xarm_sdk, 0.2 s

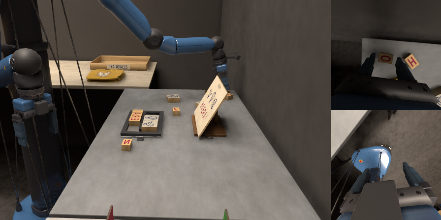R 255 -240 62, 0 0 -100, 0 -100 0, 94. L 523 656 41, 27 12 -96, 40 -91 0, 58. Base. Camera 984 -697 439, -49 80 -35, 85 52 1
right.set_servo_cartesian([254.9, -240.0, 62.3, 180.0, 0.0, 0.1])
right.set_gripper_position(850)
left.set_servo_cartesian([522.8, 656.3, 41.4, 180.0, -17.3, 23.9])
left.set_gripper_position(523)
base.move(0.0, 0.0, 0.0)

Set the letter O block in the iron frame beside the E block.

right.set_servo_cartesian([254.8, -240.0, 62.3, 180.0, 0.0, 0.0])
left.set_servo_cartesian([522.6, 655.4, 31.8, 180.0, -17.3, 23.9])
base.move(0.0, 0.1, 0.0)
